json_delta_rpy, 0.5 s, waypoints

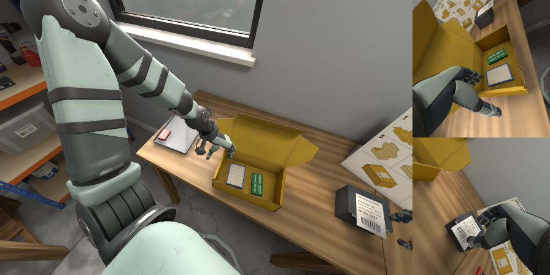R 458 -312 169, 18 10 -98, 88 42 21, 40, tips 12 13 104, 17 66 105, 3 65 105, -11 66 102. L 382 188 130, -16 1 -99, -73 67 13, 75, tips 13 5 104, 18 -83 106, 4 -83 106, -10 -83 102. Base. Head 37 52. Camera 113 44 624, 49 38 -78, 61 -79 0

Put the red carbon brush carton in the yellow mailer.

{"right": {"position": {"x": -0.2, "y": 1.0, "z": 0.5}, "rotation": {"roll": 0.0, "pitch": -0.1, "yaw": 0.0}, "thumb": {"thumb_x": 0.2, "thumb_y": -0.1, "thumb_z": 0.0}, "index": {"index_x": 0.1, "index_y": -0.3, "index_z": 0.0}, "middle": {"middle_x": 0.0, "middle_y": 0.1, "middle_z": 0.0}, "ring": {"ring_x": 0.0, "ring_y": -0.3, "ring_z": 0.0}}, "left": {"position": {"x": -9.9, "y": 174.0, "z": -20.5}, "rotation": {"roll": -0.3, "pitch": -7.3, "yaw": 29.6}, "thumb": {"thumb_x": 0.1, "thumb_y": 0.0, "thumb_z": 0.0}, "index": {"index_x": -0.1, "index_y": 0.1, "index_z": 0.0}, "middle": {"middle_x": 0.1, "middle_y": -0.3, "middle_z": 0.0}, "ring": {"ring_x": 0.1, "ring_y": 0.1, "ring_z": -0.1}}, "base": {"forward": -0.2, "left": -0.2, "turn_left": 0.0}}
